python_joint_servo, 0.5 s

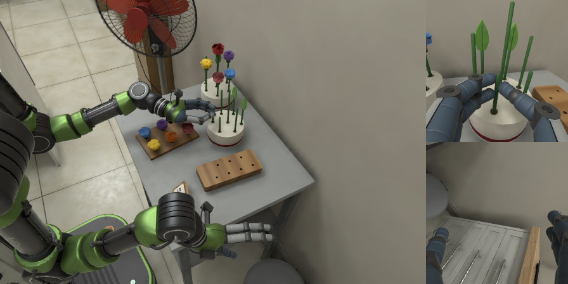R joints 29 -12 138 0 -106 0, 447 -422 892, 76 -42 -49, 43 -24 87, 126, tips 0 -75 146, 12 74 147, -12 74 147. L joints -9 -2 104 74 -59 24, 616 3 891, 90 -42 -15, -42 -91 0, 3, tips 0 10 146, 12 -10 147, -12 -10 147. Torso joints 523. Base. Camera 213 -594 1606, 36 52 -77, 83 -55 2
right.servo_j([0.504, -0.207, 2.417, 0.002, -1.852, 0.002])
right.gripper.move(0.126)
right.move_thumb(0.000, -0.075, 0.146)
right.move_index(0.012, 0.074, 0.147)
right.move_middle(-0.012, 0.074, 0.147)
left.servo_j([-0.165, -0.028, 1.814, 1.297, -1.022, 0.421])
left.gripper.move(0.003)
left.move_thumb(0.000, 0.010, 0.146)
left.move_index(0.012, -0.010, 0.147)
left.move_middle(-0.012, -0.010, 0.147)
torso.move(0.523)
base.move(0.000, 0.000, 0.000)

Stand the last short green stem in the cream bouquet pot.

left.servo_j([-0.149, -0.081, 1.888, 1.290, -1.043, 0.441])
left.gripper.move(0.031)
left.move_thumb(0.000, 0.027, 0.146)
left.move_index(0.012, -0.027, 0.147)
left.move_middle(-0.012, -0.027, 0.147)
